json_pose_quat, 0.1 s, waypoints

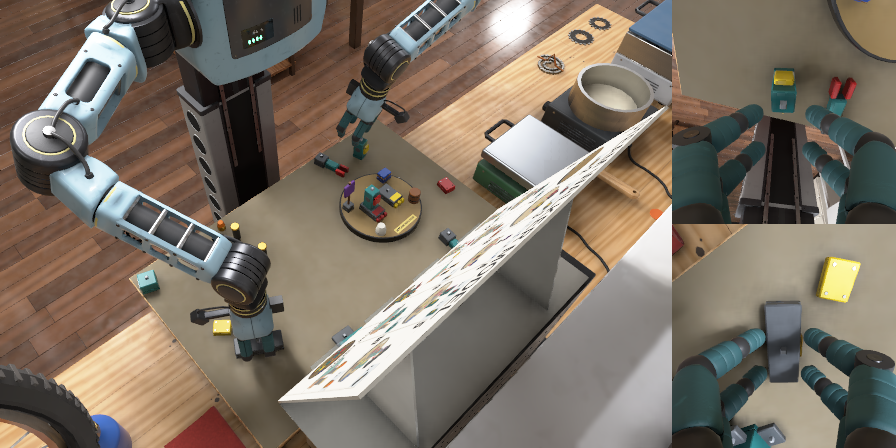R 488 -355 913, 0 0 -100, -87 50 0, 31, tips 19 -23 131, 19 24 132, -19 23 131, -19 -24 131. L 257 97 949, -25 -8 -97, 30 -95 0, 34, tips 18 25 131, 19 -25 131, -19 -25 131, -19 25 131. Base. Camera 853 -526 1796, -42 40 -81, 67 74 2
{"right": {"position": [0.488, -0.355, 0.913], "rotation": [0.000, -0.502, 0.865, 0.001], "gripper": 0.031, "thumb": [0.019, -0.023, 0.131], "index": [0.019, 0.024, 0.132], "middle": [-0.019, 0.023, 0.131], "ring": [-0.019, -0.024, 0.131]}, "left": {"position": [0.257, 0.097, 0.949], "rotation": [0.018, 0.980, 0.153, -0.130], "gripper": 0.034, "thumb": [0.018, 0.025, 0.131], "index": [0.019, -0.025, 0.131], "middle": [-0.019, -0.025, 0.131], "ring": [-0.019, 0.025, 0.131]}, "base": [0.000, 0.000, 0.000]}

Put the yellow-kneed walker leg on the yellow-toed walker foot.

{"right": {"rotation": [0.002, -0.500, 0.866, 0.001], "index": [0.019, 0.025, 0.132], "middle": [-0.019, 0.024, 0.131]}, "left": {"position": [0.257, 0.097, 0.938], "rotation": [0.021, 0.981, 0.149, -0.123], "gripper": 0.033}, "base": [0.000, 0.000, 0.001]}
